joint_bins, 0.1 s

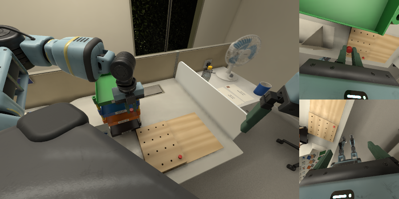R joints 112 29 -63 116 -70 114 -87, 346 -116 454, 0 0 -100, 0 -100 0, 110. L joints 133 63 -119 128 95 -79 -66, 367 289 277, 2 1 -100, 80 -61 1, 17. Torso joints 484. Base. Head 32 44. Camera 126 44 660, 61 38 -69, 53 -85 0

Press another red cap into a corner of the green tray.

128 128 128 128 128 128 128 255 135 140 132 126 133 115 116 0 128 128 128 128 128 128
